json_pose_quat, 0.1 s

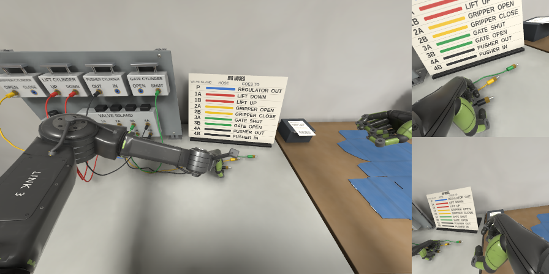R 412 -438 1087, 15 77 -62, 98 -18 1, 15, tips 17 25 106, 17 68 107, 6 43 74, -10 40 66, -21 39 59. L 484 -80 846, -2 -38 -92, -100 5 -1, 16, tips 17 -25 106, 17 -68 108, 7 -43 74, -10 -41 66, -21 -39 59. Base. Camera 106 -4 1344, 76 -1 -65, -2 -100 0
{"right": {"position": [0.412, -0.438, 1.087], "rotation": [0.274, -0.691, -0.578, -0.337], "gripper": 0.015, "thumb": [0.017, 0.025, 0.106], "index": [0.017, 0.068, 0.107], "middle": [0.006, 0.043, 0.074], "ring": [-0.010, 0.040, 0.066], "little": [-0.021, 0.039, 0.059]}, "left": {"position": [0.484, -0.080, 0.846], "rotation": [0.140, 0.674, -0.712, 0.136], "gripper": 0.016, "thumb": [0.017, -0.025, 0.106], "index": [0.017, -0.068, 0.108], "middle": [0.007, -0.043, 0.074], "ring": [-0.010, -0.041, 0.066], "little": [-0.021, -0.039, 0.059]}, "base": [0.000, 0.000, 0.000]}

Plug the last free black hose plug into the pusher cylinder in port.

{"right": {"thumb": [0.017, 0.026, 0.106], "middle": [0.007, 0.043, 0.075]}, "left": {"thumb": [0.017, -0.025, 0.107], "little": [-0.021, -0.040, 0.059]}}
